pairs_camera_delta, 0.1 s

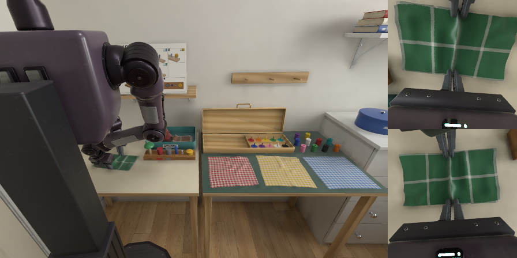R -480 217 1014, 7 63 77, 99 5 -13, 7. L -461 157 1127, 2 89 45, -99 -5 13, 4. Base. Camera 1482, -2 -88 -48

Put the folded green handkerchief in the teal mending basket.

R: position x=+1 y=+1 z=+1 rotation rx=-0.1 ry=+0.0 rz=+0.0 grip=-5 | L: position x=+0 y=+1 z=+0 rotation rx=-0.1 ry=+0.1 rz=+0.0 grip=+2 | base forward=+0 left=+0 turn_left=+0.0
